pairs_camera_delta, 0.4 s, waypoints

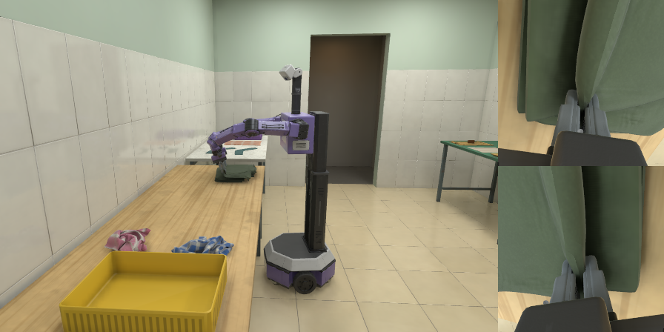R -182 -8 2352, 30 92 25, -95 31 0, 11. L -173 34 2176, 30 92 25, 95 -31 1, 9. Base. Camera 616, -1 -97 -24

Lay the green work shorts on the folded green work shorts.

R: position x=-9 y=+7 z=+1 rotation rx=+0.1 ry=+0.1 rz=-0.8 grip=-4 | L: position x=-9 y=+7 z=+0 rotation rx=+0.2 ry=+0.3 rz=-1.0 grip=-3 | base forward=+0 left=+0 turn_left=+0.0
